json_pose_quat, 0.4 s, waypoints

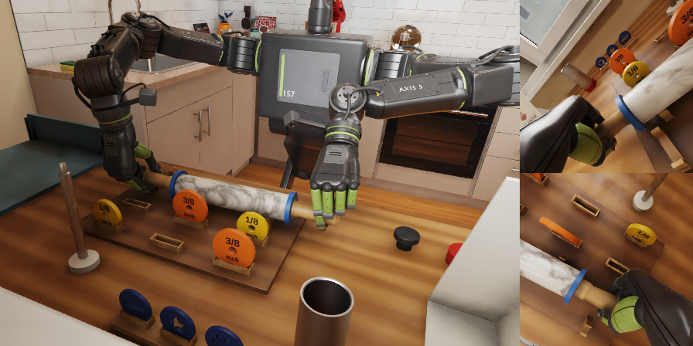R 522 -191 39, -69 17 -70, 71 1 -70, 1, tips 16 41 123, 17 68 125, 7 46 62, -10 43 56, -22 42 50. L 527 163 33, 15 12 -98, -99 0 -16, 0, tips 17 -36 122, 17 -53 122, 7 -46 62, -10 -43 56, -22 -42 51. Camera 1047 240 378, -84 -32 -44, -38 93 4
{"right": {"position": [0.522, -0.191, 0.039], "rotation": [0.326, -0.672, -0.632, 0.209], "gripper": 0.001, "thumb": [0.016, 0.041, 0.123], "index": [0.017, 0.068, 0.125], "middle": [0.007, 0.046, 0.062], "ring": [-0.010, 0.043, 0.056], "little": [-0.022, 0.042, 0.050]}, "left": {"position": [0.527, 0.163, 0.033], "rotation": [0.099, -0.707, 0.700, -0.011], "gripper": 0.000, "thumb": [0.017, -0.036, 0.122], "index": [0.017, -0.053, 0.122], "middle": [0.007, -0.046, 0.062], "ring": [-0.010, -0.043, 0.056], "little": [-0.022, -0.042, 0.051]}}

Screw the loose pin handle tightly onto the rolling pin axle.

{"right": {"position": [0.521, -0.189, 0.041], "rotation": [0.304, -0.679, -0.642, 0.185], "gripper": 0.013, "thumb": [0.016, 0.028, 0.124], "index": [0.015, 0.076, 0.125], "middle": [0.007, 0.046, 0.065], "ring": [-0.010, 0.042, 0.057], "little": [-0.022, 0.041, 0.051]}, "left": {"position": [0.525, 0.165, 0.034], "rotation": [0.072, -0.707, 0.703, 0.017], "gripper": 0.009, "thumb": [0.016, -0.027, 0.123], "index": [0.017, -0.063, 0.124], "middle": [0.007, -0.046, 0.064], "ring": [-0.010, -0.041, 0.057], "little": [-0.021, -0.041, 0.052]}}
